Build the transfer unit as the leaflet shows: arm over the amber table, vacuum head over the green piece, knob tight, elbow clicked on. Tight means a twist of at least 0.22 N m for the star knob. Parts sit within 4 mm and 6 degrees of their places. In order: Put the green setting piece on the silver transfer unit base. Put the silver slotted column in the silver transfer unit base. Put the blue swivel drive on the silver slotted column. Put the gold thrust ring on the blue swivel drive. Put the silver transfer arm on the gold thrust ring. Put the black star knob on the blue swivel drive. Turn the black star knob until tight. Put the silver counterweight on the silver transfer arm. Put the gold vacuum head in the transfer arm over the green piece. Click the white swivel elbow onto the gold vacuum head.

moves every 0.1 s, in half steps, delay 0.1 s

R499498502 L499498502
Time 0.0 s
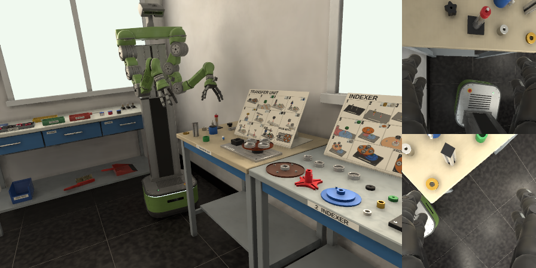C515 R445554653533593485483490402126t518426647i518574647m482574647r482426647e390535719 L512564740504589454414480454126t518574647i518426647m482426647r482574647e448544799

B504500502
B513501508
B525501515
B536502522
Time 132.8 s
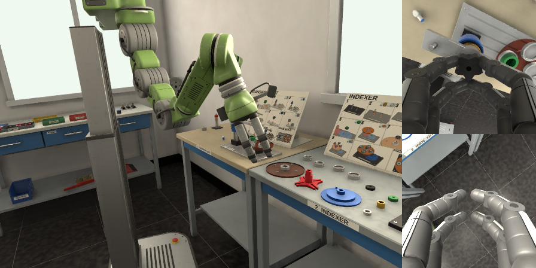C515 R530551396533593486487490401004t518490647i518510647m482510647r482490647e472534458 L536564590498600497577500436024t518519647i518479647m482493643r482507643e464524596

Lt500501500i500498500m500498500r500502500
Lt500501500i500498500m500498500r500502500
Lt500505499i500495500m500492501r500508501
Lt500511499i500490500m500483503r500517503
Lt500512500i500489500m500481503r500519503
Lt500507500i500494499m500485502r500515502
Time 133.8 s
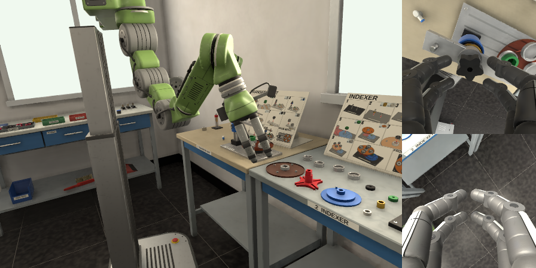C515 R530551396533593486487490401004t518490647i518510647m482510647r482490647e472534458 L536564590498600497577500437047t518532647i518468646m482470646r482530646e464524596

L504496500500410500500
L507496500500386500500
L507496500500382500500
L508494503499382497500
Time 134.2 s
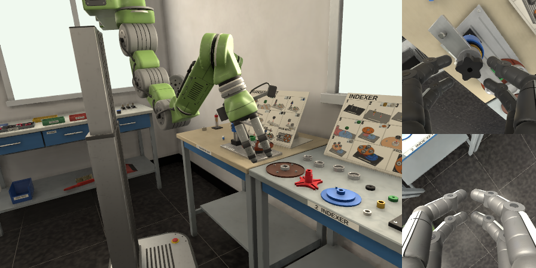C515 R530551396533593486487490401004t518490647i518510647m482510647r482490647e472534458 L538563590499600497599500483047t518532647i518468646m482469646r482531646e464521596

L506496506499382497500
L504498509500382500500
L504498509500382500500
L504498509500382500500
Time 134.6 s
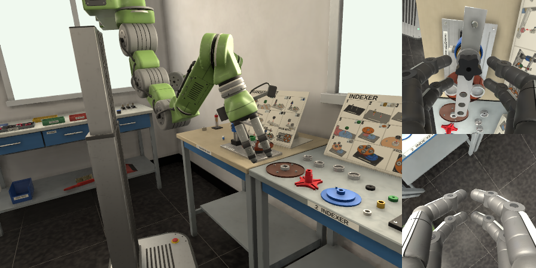C515 R530551396533593486487490401004t518490647i518510647m482510647r482490647e472534458 L539563590503600497578500562047t518532647i518468646m482469646r482531646e462517597

L501498510500382500500
L498498511500382500500e498488499
L495498511501382498500
L494500510501382498500
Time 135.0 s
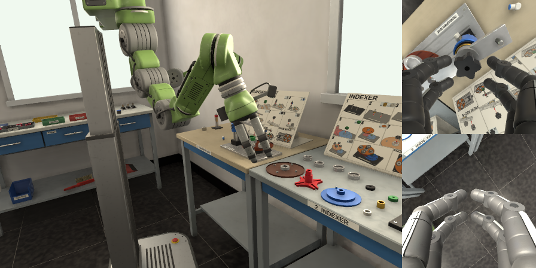C515 R530551396533593486487490401004t518490647i518510647m482510647r482490647e472534458 L540563592503600500506500600047t518532647i518468646m482469646r482531646e462513597

L492498509498380499500
L492498509498380499500e500486500
L490498508500382500500e502492501
L490498505500382500500e503500499
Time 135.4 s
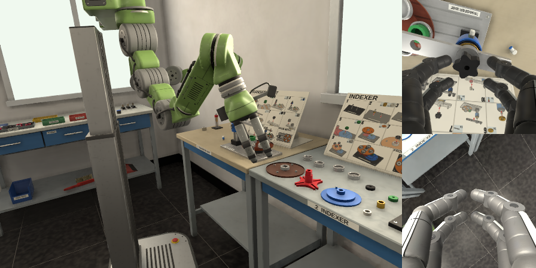C515 R530551396533593486487490401004t518490647i518510647m482510647r482490647e473534458 L539563594503600503429500570047t518532647i518468646m482469646r482531646e461510597

L489498503500382500500e501502498
L487500501500382500500e501500498
L488498500501382498500e501498498
L489500498501380498500e501502498
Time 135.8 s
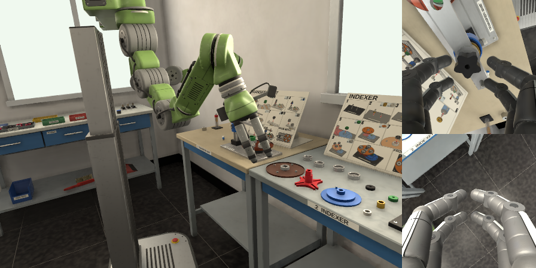C515 R530551396533593486487490401004t518490647i518510647m482510647r482490647e472534458 L537563595499600504401500484047t518532647i518468646m482469646r482531646e461510597

L489502495498382499500
L492502495498382499500e500496500
Re500494500 L493502493500388500500e503502499
L495502497500426500500e503508499
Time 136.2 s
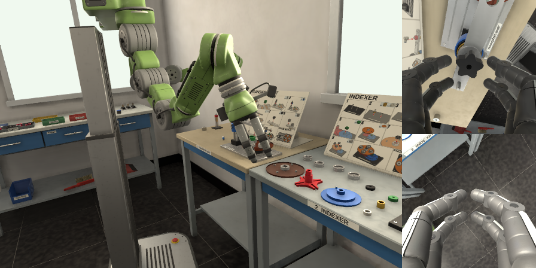C515 R530551396533593486487490401004t518490647i518510647m482510647r482490647e473535458 L536563594497600502438500422047t518532647i518468646m482469646r482531646e461509597

hold
hold
hold
L498498499500500500500
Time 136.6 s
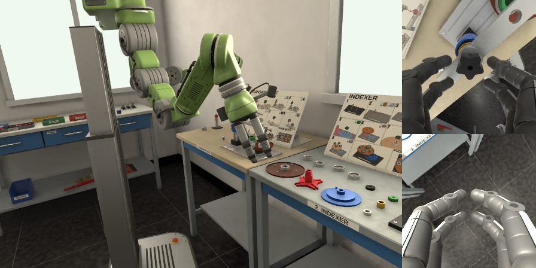C515 R530551396533593486487490401004t518490647i518510647m482510647r482490647e472534459 L536563593497600501466500406047t518532647i518468646m482469646r482531646e461510597

L499498497
hold
L497498501498500499500
hold
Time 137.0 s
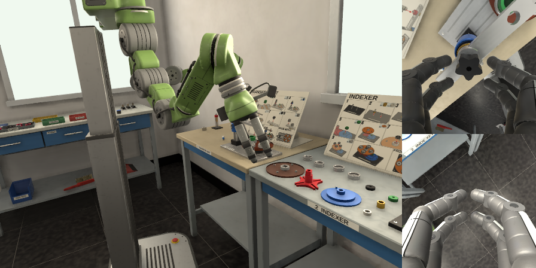C515 R530551396533593486487490401004t518490647i518510647m482510647r482490647e472534459 L536563592497600501466500406047t518532647i518468646m482469646r482531646e461510597

hold
Lt500497500i500502500m500502500r500498500
L499500502t500492500i500508500m500508500r500492500
Lt500488500i500511500m500511500r500489500
Lt500488500i500511500m500511500r500489500
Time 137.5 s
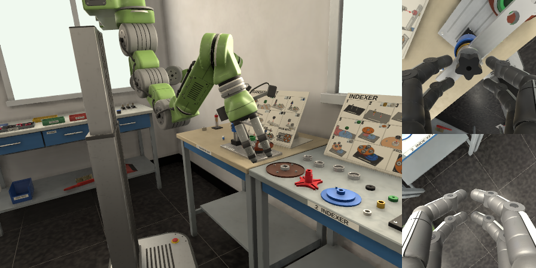C515 R530551396533593486487490401004t518490647i518510647m482510647r482490647e472534459 L536563593497600501466500406042t518528647i518471646m482472646r482528646e461510597

Lt500489500i500511500m500511500r500489500
Lt500495500i500504500m500504500r500496500
L496498502500506500500t500501499i500499500m500504500r500495500
L499500506500546500500t500493497i500509497m500506498r500494498
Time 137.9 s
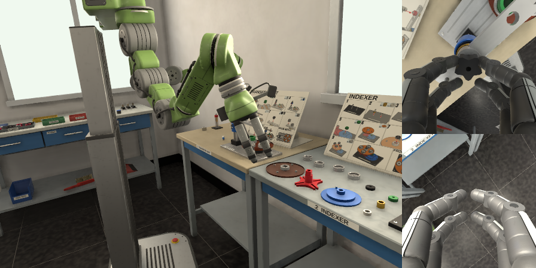C515 R530551396533593486487490401004t518490647i518510647m482510647r482490647e472534459 L536563592497600501466500406023t518518648i518479647m482484646r482516646e461510597

L502500508500590500500t500484494i500522492m500518492r500482492
L504498509500614500500t500476489i500532484m500527485r500473485
L505498508500618500500i500533484
Re501498498 L506498506500620500500t500478490i500531485m500517491r500483491e510530499
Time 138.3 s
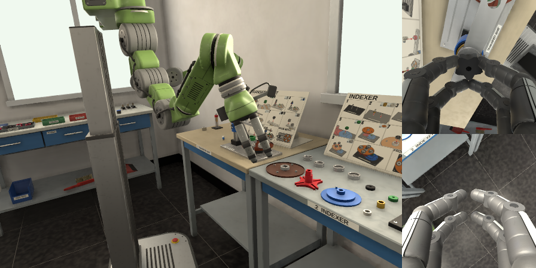C515 R530551396533593486487490401004t518490647i518510647m482510647r482490647e472534459 L537563594498600502424500435020t518517646i518480646m482494642r482505642e462512597

L507498504500620500500t500480491i500529486m500515492r500485492
L508498503500620500500t500480492i500529487m500515493r500486493
L507498500498618499500t500481492i500528488m500514493
L507498497498618499500i500527488r500487493
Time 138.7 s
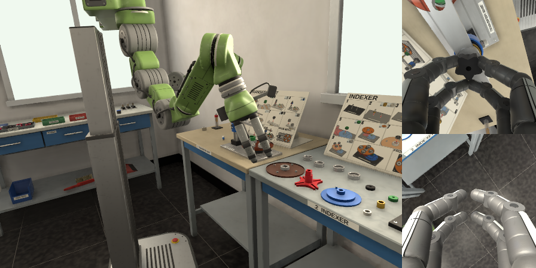C515 R530551396533593486487490401004t518490647i518510647m482510647r482490647e472534459 L538563594500600504401499514020t518516646i518480646m482495642r482505642e463518597

L505498496500618500500t500482492i500526489m500512494r500488494
Re501498498 L505498496500620500500t500483493e511526497
L504498493500620500500i500525490m500511495r500489495
L500498493500620500500
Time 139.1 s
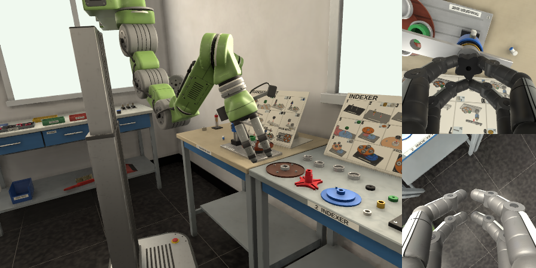C515 R530551396533593486487490401004t518490647i518510647m482510647r482490647e472534459 L540563593503600502454500589020t518516646i518480646m482495642r482505642e465524596

L498498492500618500500t500484493i500524490m500510495r500490495
L496498491498618499500e503500499
L495498492500618500500e502494501
L493498493500618500500e500494500
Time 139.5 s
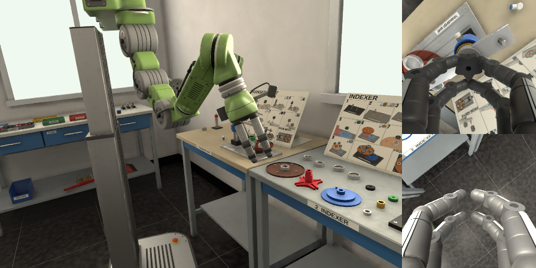C515 R530551396533593486487490401004t518490647i518510647m482510647r482490647e472534459 L541563591503600499525500597020t519516646i518480647m482494642r482506642e465525596

L492498495500620500500e502496501
Re500500500 L489498495500620500500e497488501
L488498497500618500500e497488501
L487498499500618500500
